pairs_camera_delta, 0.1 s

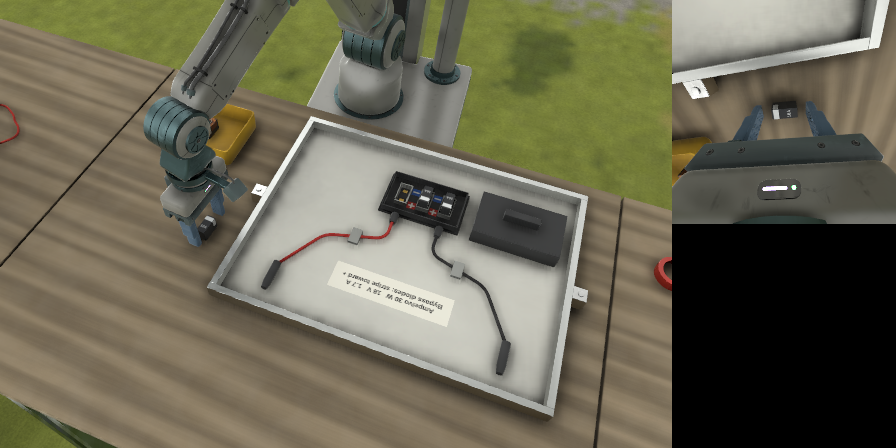R -221 -1 941, -1 59 81, -44 73 -53, 62. Camera 782, 2 -59 -81

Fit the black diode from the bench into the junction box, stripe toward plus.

position x=+0 y=+0 z=+0 rotation rx=+0.0 ry=-0.3 rz=-0.4 grip=-40
